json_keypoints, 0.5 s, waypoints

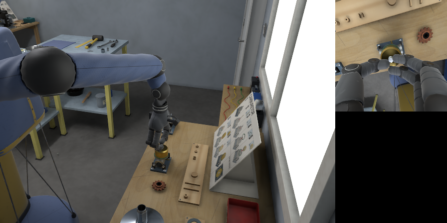R 797 -31 104, 0 1 -100, -38 -92 -1, 0, tips 0 -15 159, 15 12 161, -15 4 158. Base. Camera 943 -959 810, -11 86 -50, 99 14 2
{"arm": {"points": [796.5, -31.8, 224.4, 801.0, -21.3, 104.6, 793.2, -40.1, 104.3], "thumb": [0.0, -14.7, 159.2], "index": [15.2, 12.1, 161.2], "middle": [-15.2, 4.1, 158.0]}, "base": [0.0, 0.0, 0.000]}

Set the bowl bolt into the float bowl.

{"arm": {"points": [802.5, -26.2, 224.1, 812.5, -23.9, 104.1, 792.8, -27.7, 104.1], "thumb": [0.0, -9.0, 156.0], "index": [15.2, 4.9, 157.9], "middle": [-15.2, 3.7, 157.7]}}
